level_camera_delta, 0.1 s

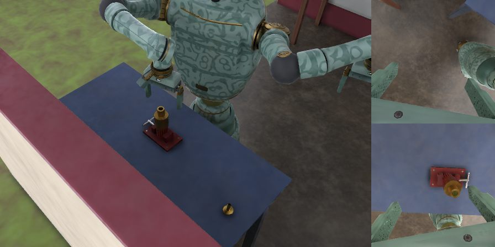R -68 812 823, 0 100 0, -88 0 47, 110. L 577 775 814, 0 100 0, -88 0 47, 110. Base. Camera 1099, 1 75 66, 100 -1 0

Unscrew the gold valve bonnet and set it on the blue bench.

R499501501500504500500 L500500500 B500500500
